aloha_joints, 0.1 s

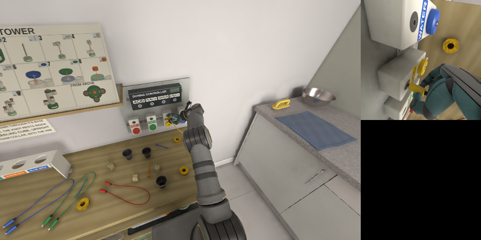R joints 5 59 -27 58 82 72 75, 683 -23 195, 58 82 0, 0 0 -100, 2, tips 15 28 90, 15 48 91, 5 38 53. Torso joints 582. Base. Head -20 40. Camera 20 129 744, 72 -26 -64, -34 -94 0
[0.084, 1.032, -0.469, 1.020, 1.424, 1.260, 1.301, 0.03, 0.015, 0.028, 0.090, 0.015, 0.048, 0.091, 0.005, 0.038, 0.053, 0.582, 0.000, 0.000, 0.000, -0.350, 0.697]

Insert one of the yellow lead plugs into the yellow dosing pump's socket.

[0.086, 1.040, -0.469, 1.006, 1.425, 1.259, 1.306, 0.00, 0.018, 0.046, 0.080, 0.019, 0.031, 0.079, 0.005, 0.038, 0.053, 0.582, 0.000, 0.000, 0.000, -0.350, 0.698]
